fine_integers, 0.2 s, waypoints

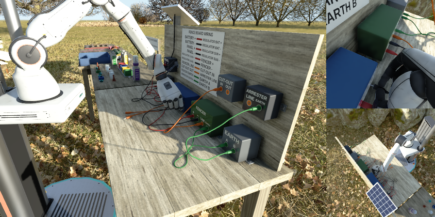R 677 212 28, 26 27 -93, 31 -93 -19, 0, tips 24 53 155, 26 78 157, 9 64 88, -14 61 79, -31 60 72. Base. Camera 520 -806 495, 6 91 -42, 100 -7 0
67726,21183,2778,-28392,-4161,-4396,0,2388,5306,15472,2605,7834,15679,938,6414,8838,-1430,6145,7884,-3149,5954,7181,0,0,0

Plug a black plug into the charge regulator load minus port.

67842,21237,2837,-28379,-4162,-4427,20,2788,7106,14572,3005,6134,14679,939,6412,8849,-1497,6180,7823,-3075,5956,7220,7,2,2
